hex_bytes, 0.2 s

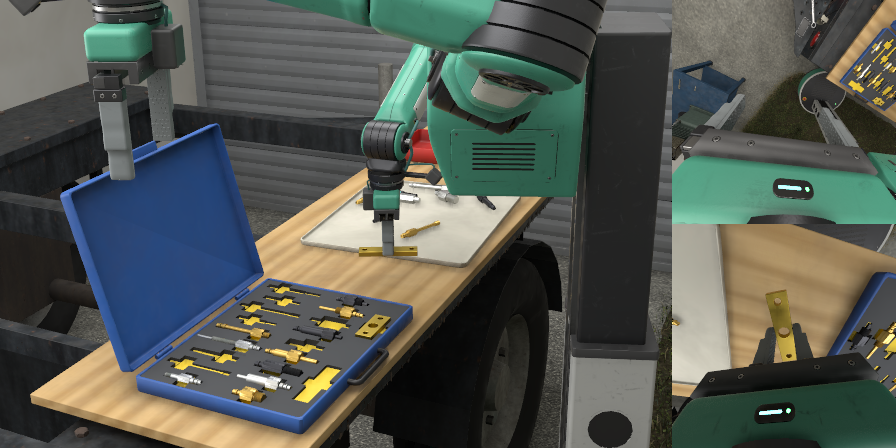R 73 749 1777, 1 100 0, -7 0 -100, 26. L -192 277 917, 0 100 0, 15 0 99, 110. Base. Camera 827, -1 37 93, 100 4 0

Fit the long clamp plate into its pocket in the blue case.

754A407FF7FA7ED664FFD8027FB802800800800000800800800
